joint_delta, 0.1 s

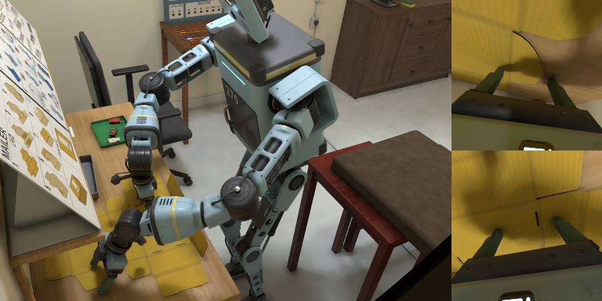R joints 87 -5 -99 60 77 -75 69, 475 72 835, 1 0 -100, -1 -100 0, 106. L joints 77 32 -77 58 -121 48 32, 677 294 838, 50 -6 -86, 0 100 -6, 90. Torso joints 489. Base. Camera 709 1111 1883, -36 -71 -61, -90 43 5

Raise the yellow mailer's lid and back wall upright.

R489497494487496513485501 L504482500485500501500499 T499 B500500500
